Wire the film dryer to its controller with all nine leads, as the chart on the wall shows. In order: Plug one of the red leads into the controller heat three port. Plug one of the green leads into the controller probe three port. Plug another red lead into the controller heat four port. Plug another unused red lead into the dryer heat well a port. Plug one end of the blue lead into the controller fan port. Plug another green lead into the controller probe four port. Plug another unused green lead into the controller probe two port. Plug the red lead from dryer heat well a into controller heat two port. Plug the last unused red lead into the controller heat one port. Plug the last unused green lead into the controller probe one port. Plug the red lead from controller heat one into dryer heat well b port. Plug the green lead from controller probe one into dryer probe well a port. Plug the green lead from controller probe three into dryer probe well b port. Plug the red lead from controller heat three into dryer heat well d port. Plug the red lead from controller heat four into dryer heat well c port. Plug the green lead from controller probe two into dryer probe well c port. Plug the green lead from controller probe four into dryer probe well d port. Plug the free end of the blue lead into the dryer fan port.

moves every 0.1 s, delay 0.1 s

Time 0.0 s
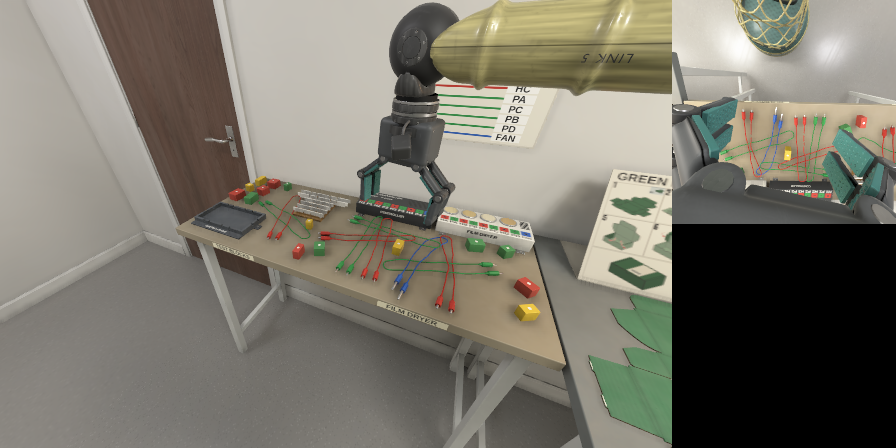C534 R530556348500600500424500565112e621503270 E540534

hold
R500498500
R500492500e500492500
R500483500e500483500
R499477500e500478500
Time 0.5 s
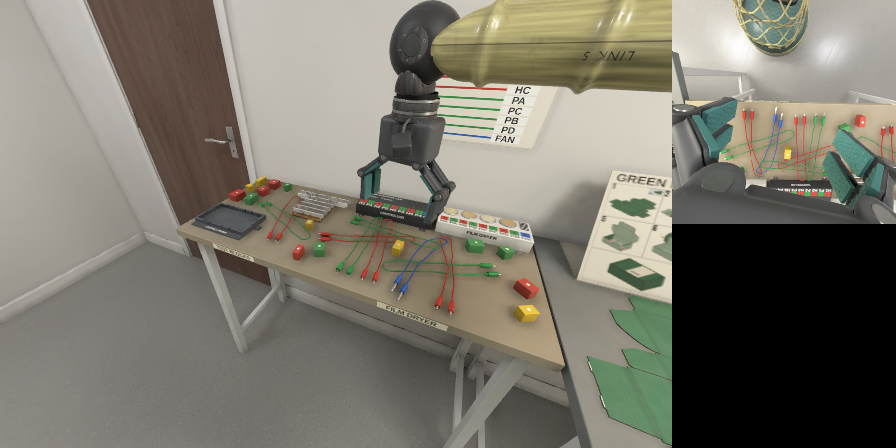C534 R530556348500600500424500565112e620504270 E540534

R499473499e499477499
R500476500e499478499
R500480500e500480500
R500481500e500481501
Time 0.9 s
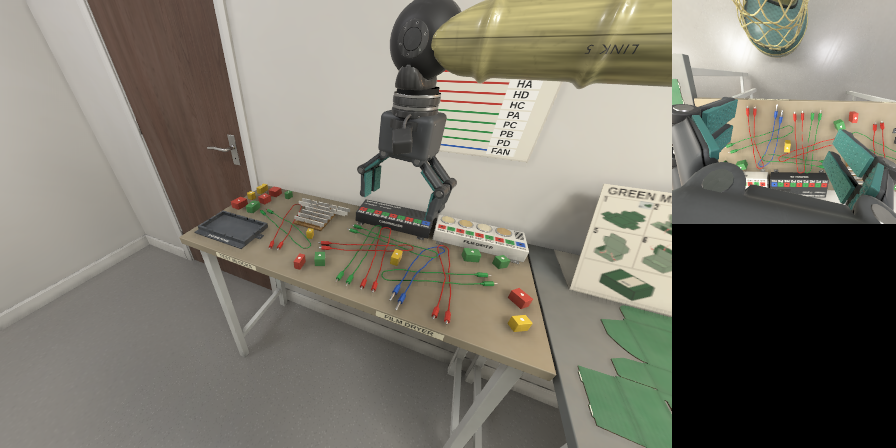C534 R530554348500600500424500565112e620504269 E540534

R500480500e500480500
R500480500e500480500
R500481500e500480500
R500484500e501482501
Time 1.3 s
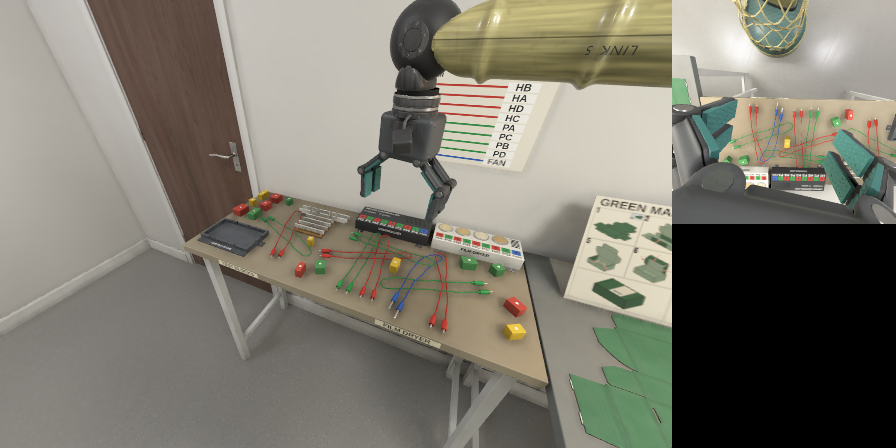C534 R530554348500600500424500565112e620504269 E540534

R499492500e501488502
R499498500
R500500500
hold
